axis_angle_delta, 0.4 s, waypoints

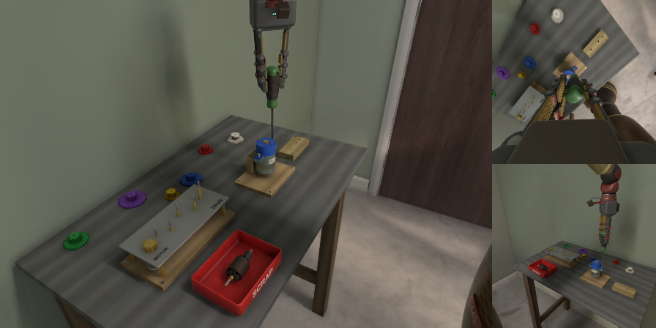R 621 -362 261, 0 1 -100, -87 -50 0, 32. Camera 440 419 550, 26 -80 -55, -96 -29 -3

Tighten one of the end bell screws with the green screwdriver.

position: -0.1 -0.1 -0.1; rotation: 0.00 0.00 -1.00 44.0; gripper: 0.0
